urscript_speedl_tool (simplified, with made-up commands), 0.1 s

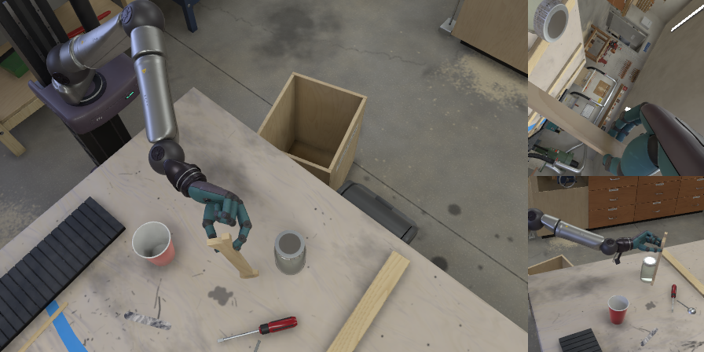R -123 842 312, 11 8 -99, 99 -10 10, 22, tips 16 28 124, 24 64 125, 7 65 125, -10 43 56, -22 41 51. Camera 2033, -5 88 48, 100 6 0

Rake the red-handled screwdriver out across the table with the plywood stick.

speedl(in_tool([0.044, 0.115, 0.195, -0.20, -0.43, -0.18]), a=5)
rq_move(237)
set_thumb([0.000, 0.000, 0.000])
set_index([0.000, 0.000, 0.000])
set_middle([0.000, 0.000, 0.000])
set_ring([0.000, 0.000, 0.000])
set_little([0.000, 0.000, 0.000])
